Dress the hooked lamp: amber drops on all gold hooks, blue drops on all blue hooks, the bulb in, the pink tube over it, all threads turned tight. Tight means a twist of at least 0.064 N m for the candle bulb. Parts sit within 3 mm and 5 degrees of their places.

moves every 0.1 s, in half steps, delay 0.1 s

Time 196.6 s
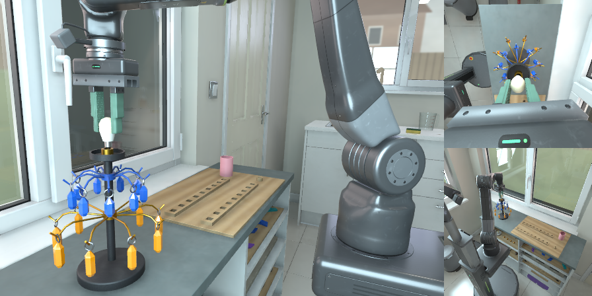C511 R447523393500600500406500533029e537439396

R502506502
R504506501
R504504501
hold
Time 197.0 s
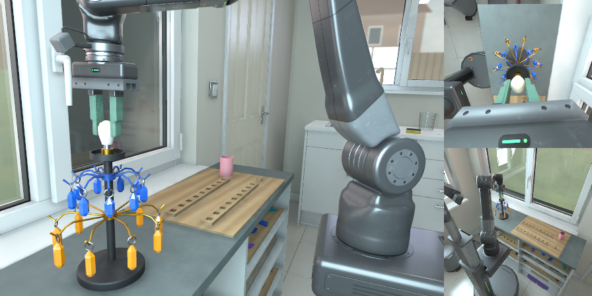C511 R447524393499600500406499533029e536439396

hold
hold
hold
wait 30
R506502501500542498500
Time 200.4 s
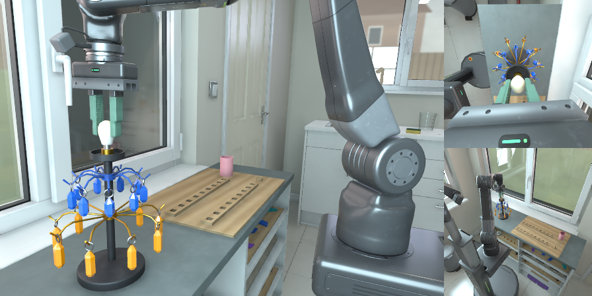C511 R447524393499600500406499533029e536439396

R506502501500584498500
R506502501500600498500
R506502501500602500500
R506502501500602500500
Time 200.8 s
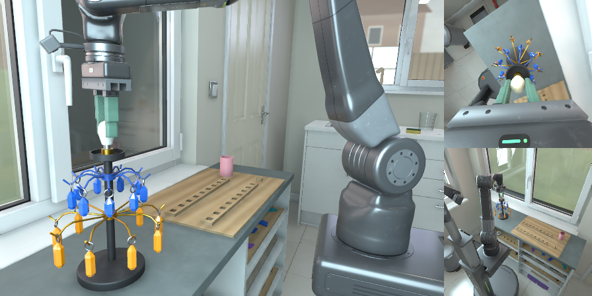C511 R447524393499600500447500585029e536439396

R506502501500602500500
R506502501500602498500
R506502501498602498500
R506502501498604500500
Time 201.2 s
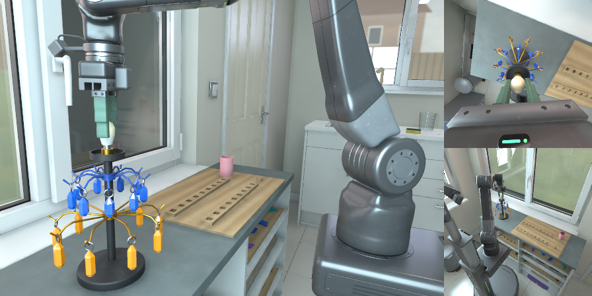C511 R447524393500600500520500598029e536439396

R506502501500604500500
R504502501500602500500
R504502501500602500500
R504502501500602500500
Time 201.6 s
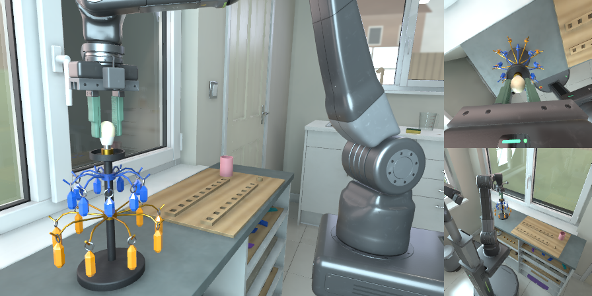C511 R447524392499600500582500557029e536439396

R504502503500602500500
R504502503498602500500
R504502503498602500500
R505502503500602500500
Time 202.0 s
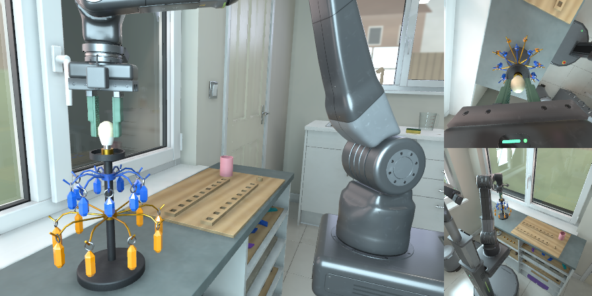C511 R447524392500600500599500485029e536439396

R505502503500602498500
R505502503500602498500
R505502503500598500512
R505502503500572500500
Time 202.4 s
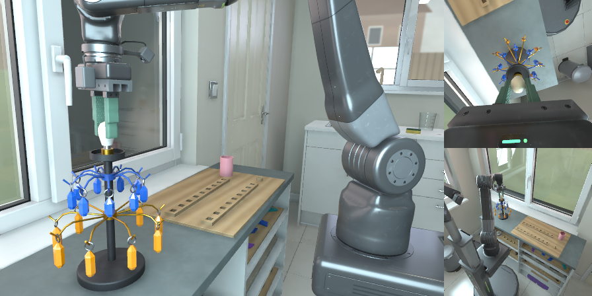C511 R446524392500600500563500422029e536439396

R505502503500542500500
R504500501500520500500
hold
R502498500
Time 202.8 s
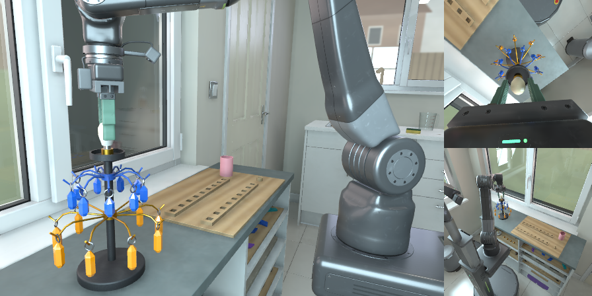C511 R447525393500600500546500411041e536439396

hold
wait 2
R504498501500454500500
R504498501500408500500
R504498501500392500500
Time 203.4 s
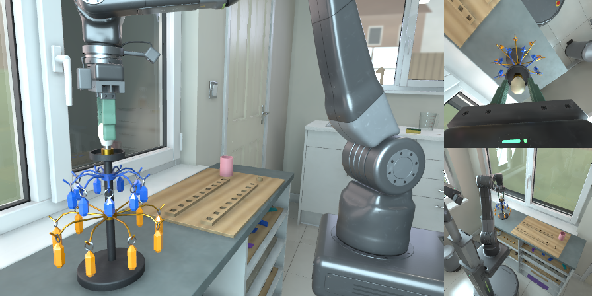C511 R447525393500600500565500424041e536439396

R502498500500392500500
R502498502500390500500
R502498502500390500500
R504498501500390500500
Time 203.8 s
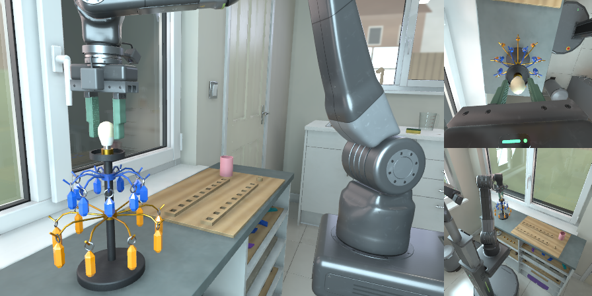C511 R447525393500600500600500506041e536439396

R504498501500390500500
R504498501500390500500
R502498500500390500500
R502498500500390500500
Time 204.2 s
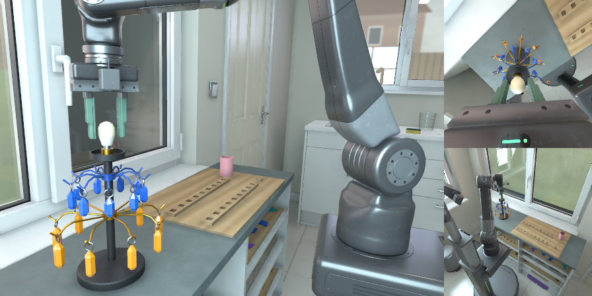C511 R447525393500600500571500571041e536439396

R504500501500390500500
R504500503500392500500
R504498503500392500500
R502498500500390500500
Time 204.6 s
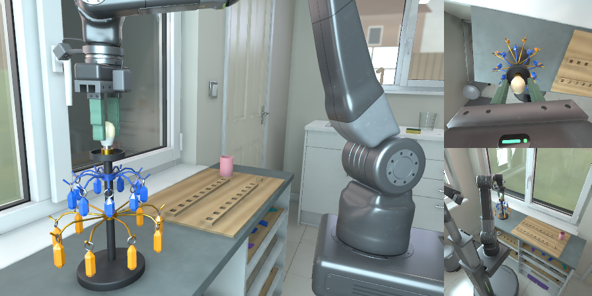C511 R447525393500600500487500599041e536439396

R502498500500390500500
R504498501500390500500
R504498501500390500500
R504498501500390500500
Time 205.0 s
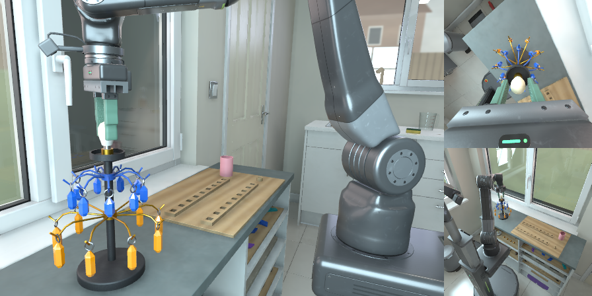C511 R447525393500600500418500557041e536439396

R502498500500390500500
R502498502500390500500
R502498502500390502500
R504498501500390502500
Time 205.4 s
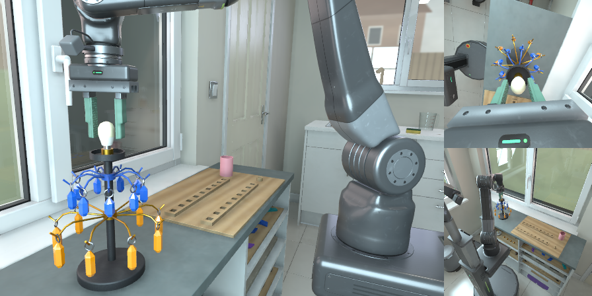C511 R447525393500600500401500489041e536439396

R504498501500392500500
R504498501500392500500
R502498500500390500500
R502498500500390500500
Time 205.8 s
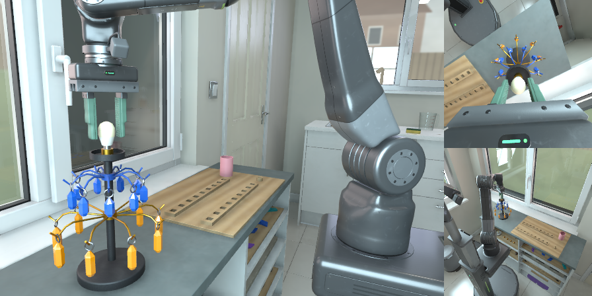C511 R447525393500600500440500420041e536439396

R502498500500398500500
R504498503500436502500
R504498503500476502500
hold
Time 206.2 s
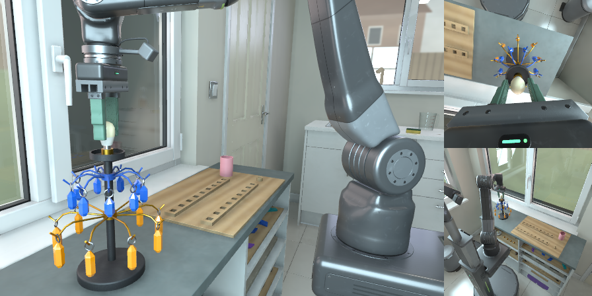C511 R447525393500600500495500400041e536439396

R502498500500500500486
hold
hold
hold
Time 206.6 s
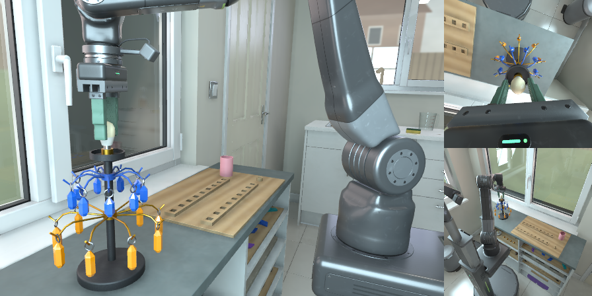C511 R447525393500600500496500400029e536439396

R504498501500508500500
R504498501500546500500
R504500501500586500500
R504500501500604500500
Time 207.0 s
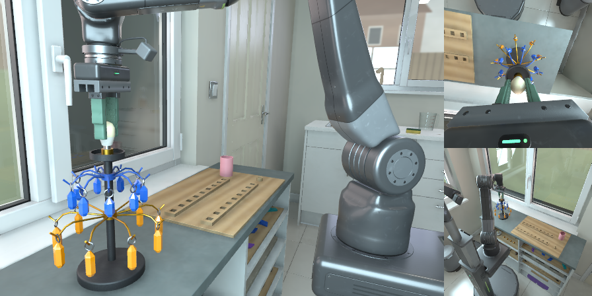C511 R447525393500600500464500407029e536439396

R504500501500606500500
R504500501500608500500
R504500501500608500500
R504500501500608500500
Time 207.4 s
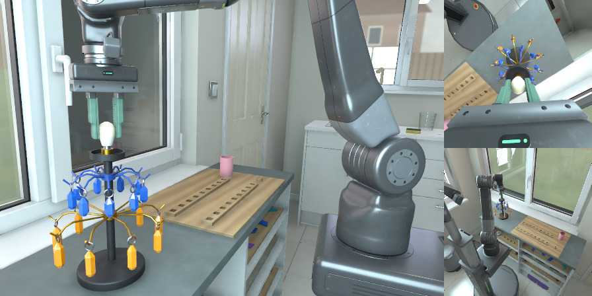C511 R447525393500600500408500461029e536439396

R504500501500608500500
R504500501500608500500
R504500501500608500500
R504500501500608500500
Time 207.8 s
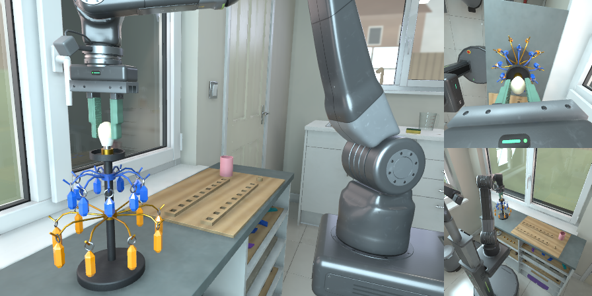C511 R447525393500600500413500549029e535439396

R504500501500608500500
R504500501500608500500
R504500501500608500500
R504500501500608500500
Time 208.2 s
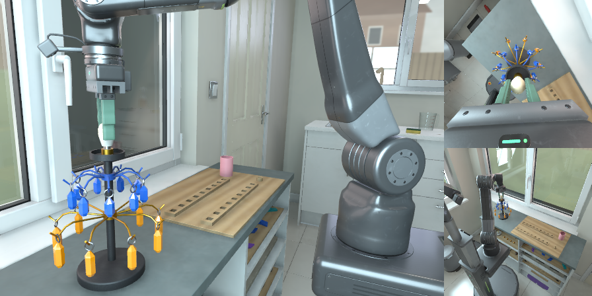C511 R447525393500600500466500594029e535439396

R504500501500608500500
R504500501500606500500
R504500501500606500500
R504500501500608500500
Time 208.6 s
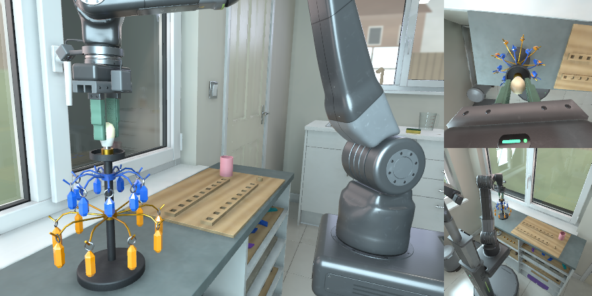C511 R447525393500600500544500590029e535439396

R504500501500608500500
R504500501500608500500
R504500501500608500500
R504500501500608500500
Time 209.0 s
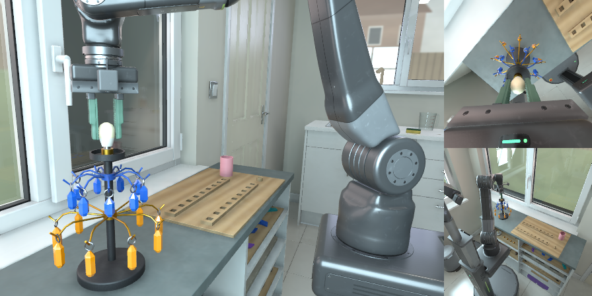C511 R447525393500600500598500520029e536439396

R504500501500608500500
R504500501500608500500
R504500501500608500500
R504500501500608500500
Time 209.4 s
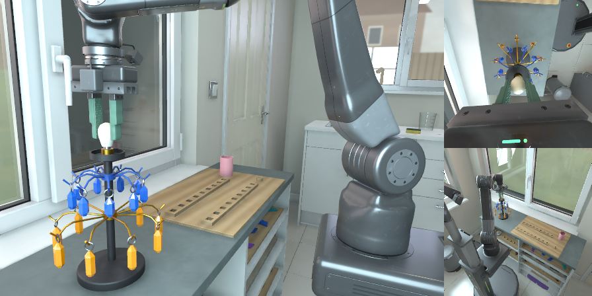C511 R447525393500600500582500443029e536439396

R504500501500602500512
R504500501500574500500
R504500501500542500500
R504500501500518500500
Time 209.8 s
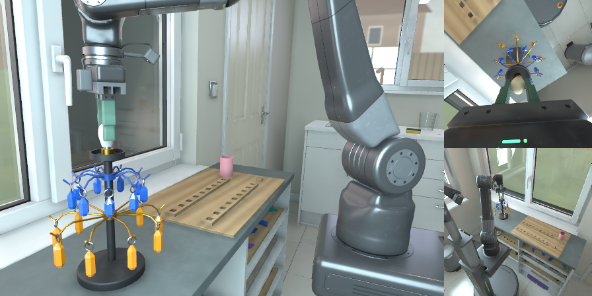C511 R447526393500600500547500412041e536439396

R502498500500506500500
hold
hold
R504498503
hold
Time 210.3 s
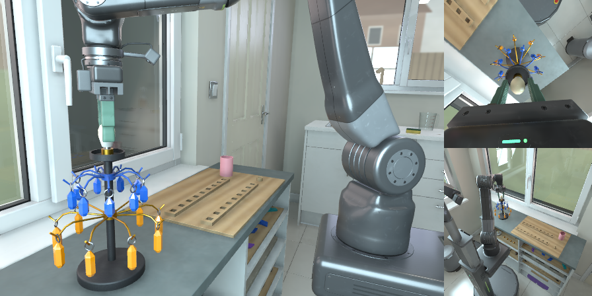C511 R447526393500600500546500411041e535439396

hold
hold
R504498501500454500500
R504498501500408500500
R502498500500392500500
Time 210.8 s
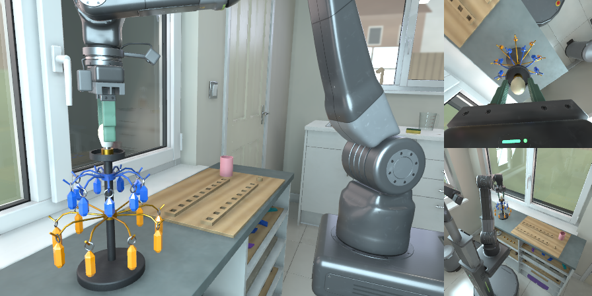C511 R447526393500600500565500424041e536439396

R502498500500390500500
R504498501500390500500
R504498503500390500500
R504498503500390500500
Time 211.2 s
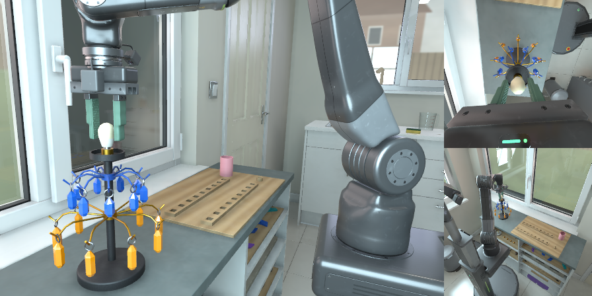C511 R447526393500600500600500496041e536439396

R502498500500390500500
R502498500500390500500
R504498501500390500500
R504498501500392500500
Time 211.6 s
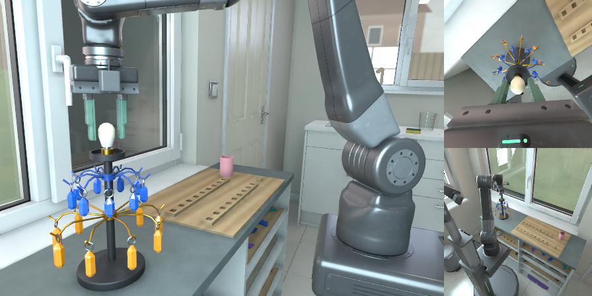C511 R447526393500600500571500571041e536439396

R504498501500392500500
R502498500500390500500
R502498502500390500500
R504498503500390500500
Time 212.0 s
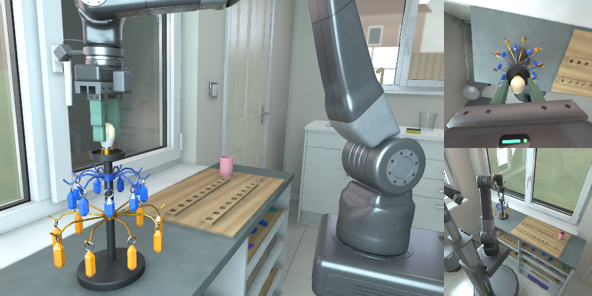C511 R447525393500600500497500600041e536439396

R504500501500390500500
R504498501500390500500
R502498500500390500500
R502498500500390500500
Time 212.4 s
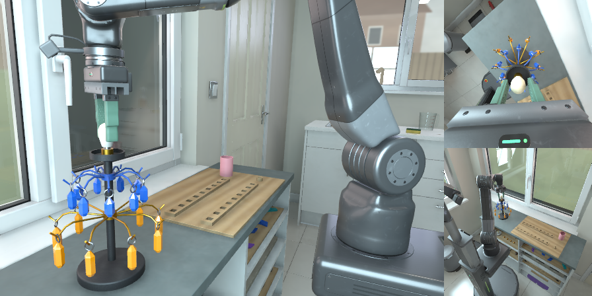C511 R447526393500600500424500565041e536439396

R504498501500390500500
R504498501500390500500
R504498503500392502500
R502498502500392502500
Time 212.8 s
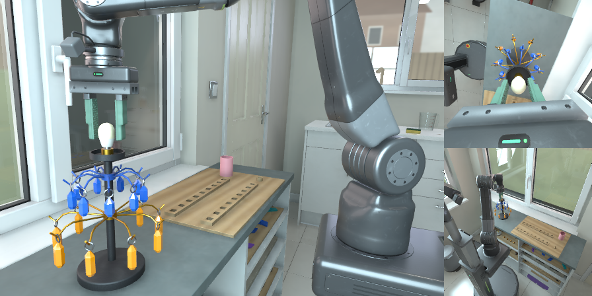C511 R447526393500600500402500479041e536439396

R502498500500390500500
R502498500500390500500
R504498501500390500500
R504498501500390500500
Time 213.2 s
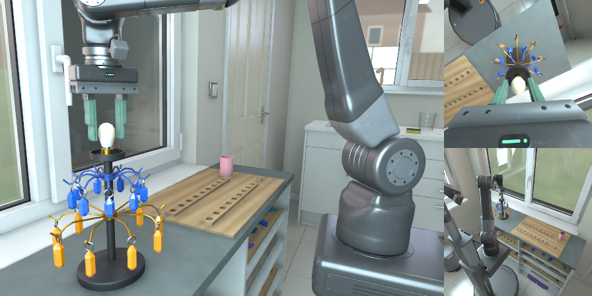C511 R447526393500600500440500420041e535439396

R504498501500398500500
R502498502500436502500
hold
R504498501500496500500
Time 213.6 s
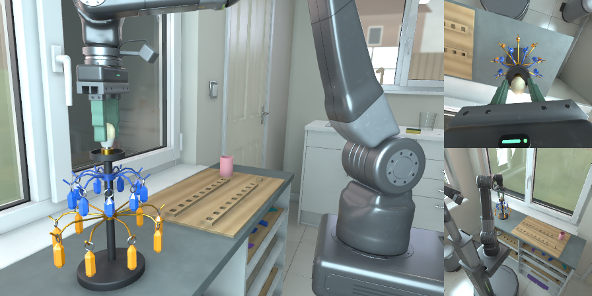C511 R447526393500600500496500400041e536439396

R504500501500500500486
hold
hold
hold
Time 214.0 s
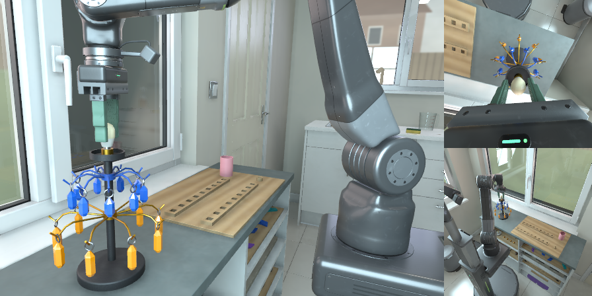C511 R447526393500600500496500400041e536439396

hold
hold
R504498503500508500500
R502498502500544500500
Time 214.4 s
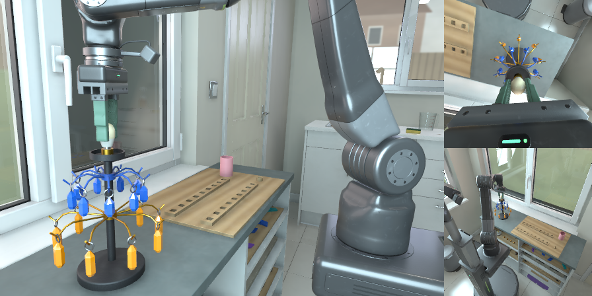C511 R447526393500600500495500400029e536439396

R502498502500584500500
R504498503500604500500
R504498503500608500500
R504498503500608500500
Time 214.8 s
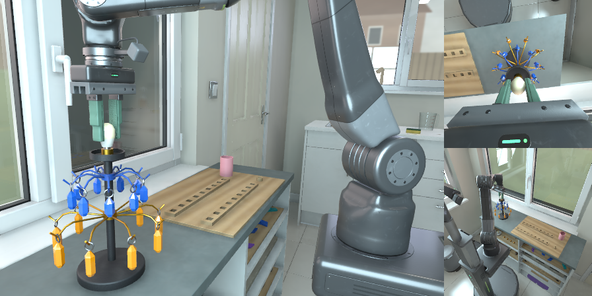C511 R447526392500600500431500428029e536439396

R504498503500608500500
R504498503500610500500
R504498503500610500500
R504498503500608500500
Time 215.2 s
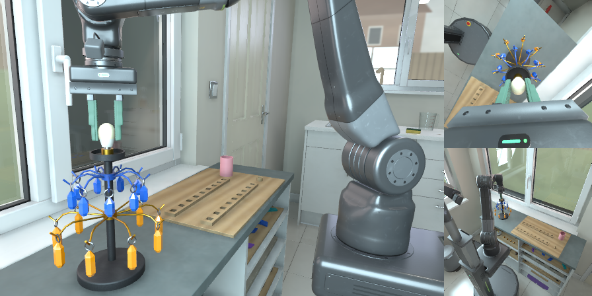C511 R447526392500600500400500491029e536439396

R504498503500608500500
R504498503500608500500
R505498503500608500500
R505498503500608500500
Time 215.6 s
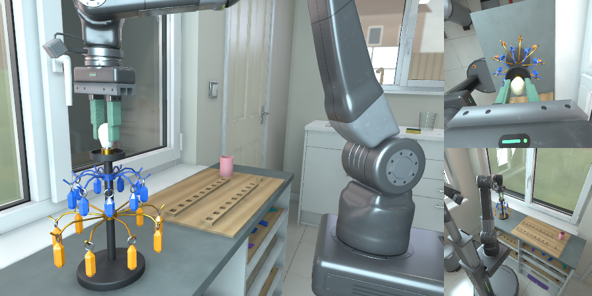C511 R447526392500600500424500565029e536439396

R505498503500608500500
R504498503500608500500
R504498503500608500500
R506498501500610500500
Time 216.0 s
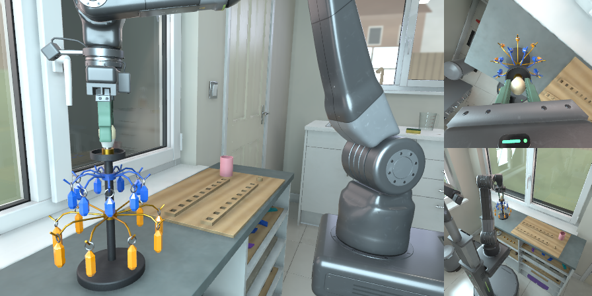C511 R447526393500600500495500600029e536439396

R506498501500610500500
R506498501500608500500
R504498501500608500500
R504498501500608500500
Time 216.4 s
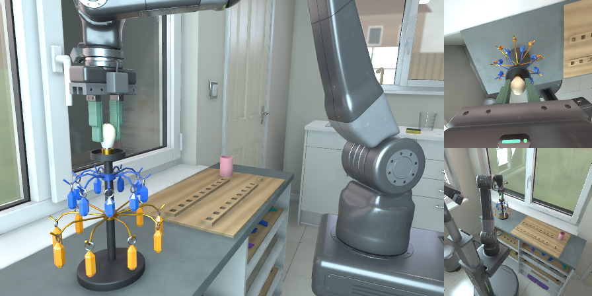C511 R447526393500600500569500572029e536439396

R504498501498608500500
R506498501498608500500
R504498501500608500500
R504498501500608500500
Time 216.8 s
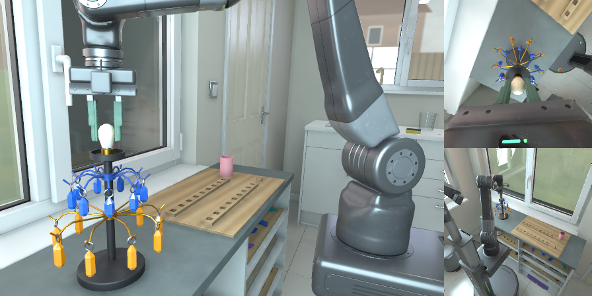C511 R447526393500600500600500500029e535439396

R504498501500608500500
R504498501500608500500
R504498501500602500512
R504498501500574500500
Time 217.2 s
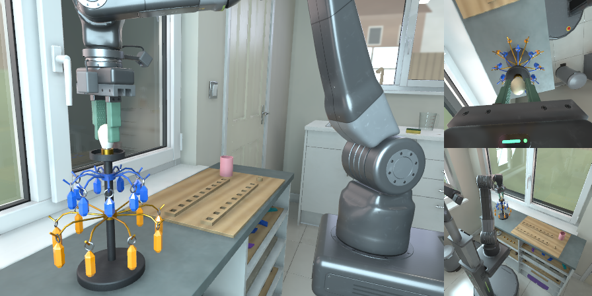C511 R447526393500600500569500428029e535439396

R504498501500542500500
R504498501500518500500
hold
hold
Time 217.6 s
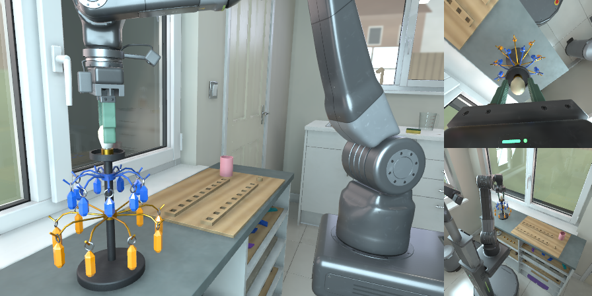C511 R447526393500600500546500411041e535439396

hold
hold
R502498500500456500500
R502498500500410500500
R502498500500392500500
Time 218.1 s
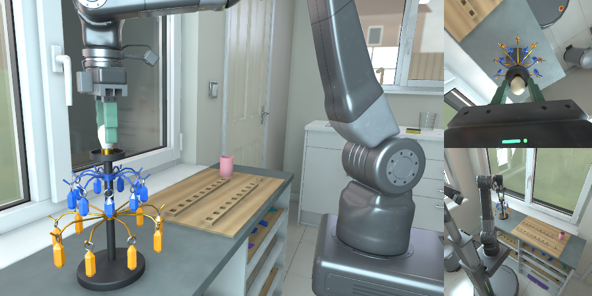C511 R447526393500600500579500439041e535439396

R502498502500392500500
R502498502500392500500
R504498501500392500500
R504498501500390500500
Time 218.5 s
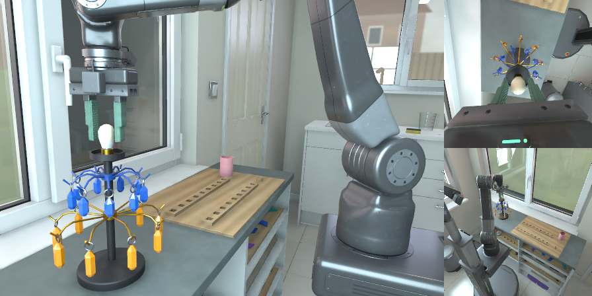C511 R447526393500600501600500505041e535439396

R504498501498390500500
R502498500498392500500
R502498500500392500500
R504498501500392500500
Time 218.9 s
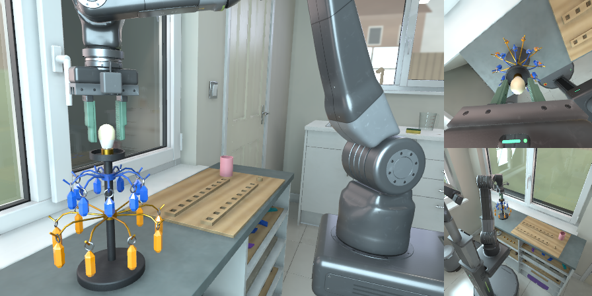C511 R447526393500600500565500576041e535439396

R504498501500392500500
R502498502500390500500
R502498502500390500500
R504498501500392500500
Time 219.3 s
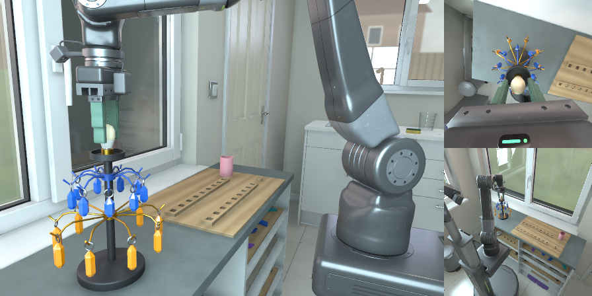C511 R447526393500600500488500599041e535440396

R504498501500392500500
R504498501500392500500
R502498500500392500500
R502498500500390500500
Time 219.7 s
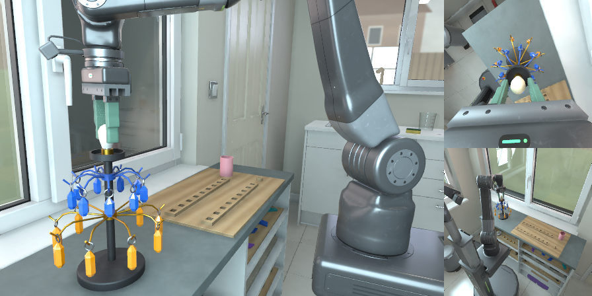C511 R447526393500600500420500560041e535440396

R504498503500398500500
R504498503500436502500
hold
hold
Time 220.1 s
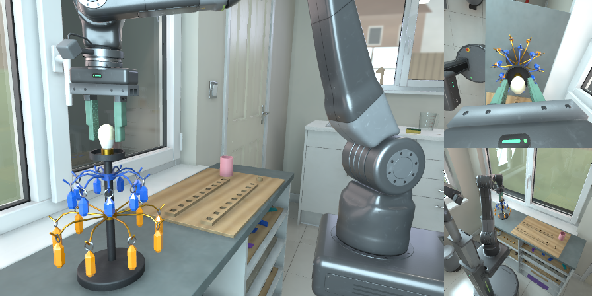C511 R447526393500600500401500515041e535439396

R502500500500500500486
hold
hold
hold
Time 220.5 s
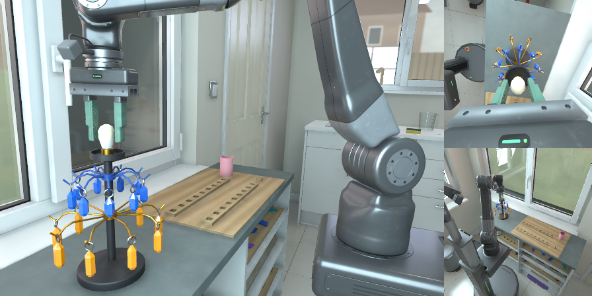C511 R447526393500600500401500515029e535439396

hold
hold
R504498501500508500500
R504498501500544500500
R504498501500580500500
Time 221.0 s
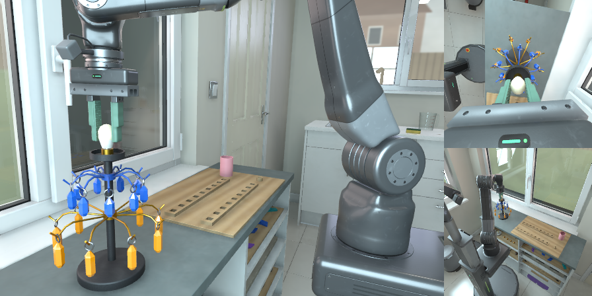C511 R447526393500600500404500529029e535439396

R504498501500598500500
R504498501500602500500
R504498501500604500500
R504498501500604500500
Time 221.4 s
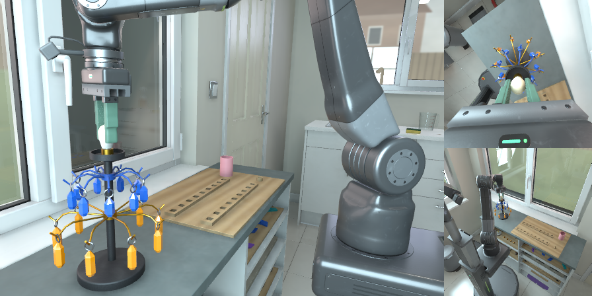C511 R447527393500600500450500586029e535439396

R502498500500602500500
R502496500500602500500
R504496501500602502500
R504496503500602502500
